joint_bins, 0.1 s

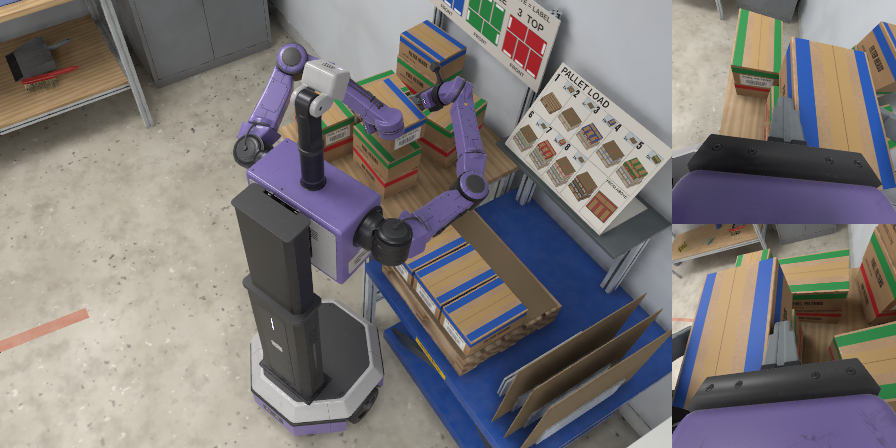R joints 84 16 110 63 91 77 -60, 617 75 318, 2 79 -61, 98 -13 -13, 0. L joints 122 17 70 112 23 149 89, 463 126 319, 44 66 -61, 88 -46 13, 0. Torso joints 682. Base. Camera -710 -737 1705, 45 39 -80, 64 -77 -2

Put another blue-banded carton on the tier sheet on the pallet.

127 128 128 128 128 127 128 14 128 128 128 129 128 128 129 1 128 128 128 128
